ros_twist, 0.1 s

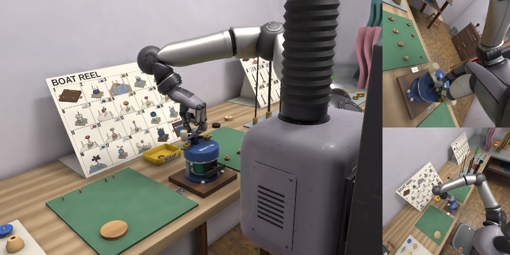R 407 -126 134, 0 0 -100, -90 -43 0, 4, tips 12 27 104, 14 51 105, 6 37 59, -8 34 53. Base. Camera -158 409 429, 69 -64 -35, -69 -72 -5

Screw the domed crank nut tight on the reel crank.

twist: {linear: {x: 0.000, y: 0.000, z: 0.000}, angular: {x: 0.00, y: 0.00, z: 0.00}}
gripper: {position: 0.000}
thumb: {thumb_x: 0.000, thumb_y: 0.000, thumb_z: 0.000}
index: {index_x: 0.000, index_y: 0.000, index_z: 0.000}
middle: {middle_x: 0.000, middle_y: 0.000, middle_z: 0.000}
ring: {ring_x: 0.000, ring_y: 0.000, ring_z: -0.011}
cmd_vel: {linear: {x: 0.000, y: 0.000}, angular: {z: 0.00}}
